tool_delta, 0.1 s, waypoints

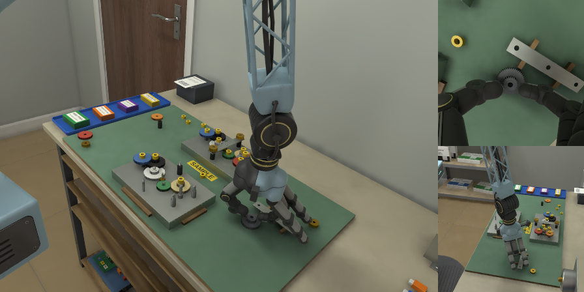R 138 561 578, 3 99 11, 95 0 -31, 21, tips 0 -24 158, 30 125 157, 0 21 160, -30 124 157. Camera 596, 5 54 84, 99 -10 0

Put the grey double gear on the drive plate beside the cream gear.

R499500508500501500501t500500500i500499500m500500501r500499501
